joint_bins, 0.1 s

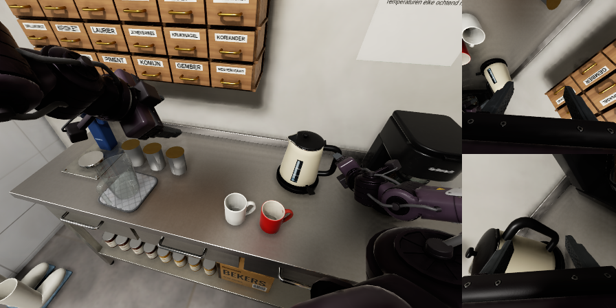R joints 64 122 -110 123 14 -40 -35, 343 -632 193, 61 -64 -47, -75 -27 -60, 82. L joints 135 21 -112 103 -32 9 -90, 532 -121 453, 46 -61 -64, 83 6 55, 80. Torso joints 867. Camera 126 -46 685, 64 -38 -67, -51 -86 0

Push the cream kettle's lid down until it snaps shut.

done
